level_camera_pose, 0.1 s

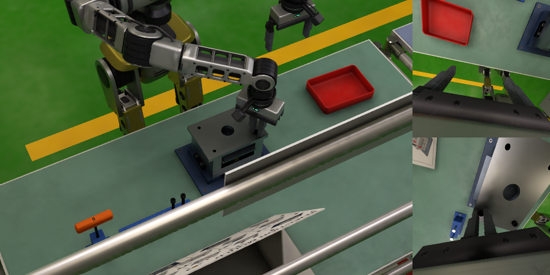R 156 1305 1015, 0 100 0, -87 0 49, 12. L 247 1241 1281, 0 100 0, -89 0 -46, 110. Base. Camera 2374, 2 80 60, 100 -2 0
R539826504500600500413500549012 L562810570500600500411500454110 B500500500

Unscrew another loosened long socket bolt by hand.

R539827503500600500400500500000
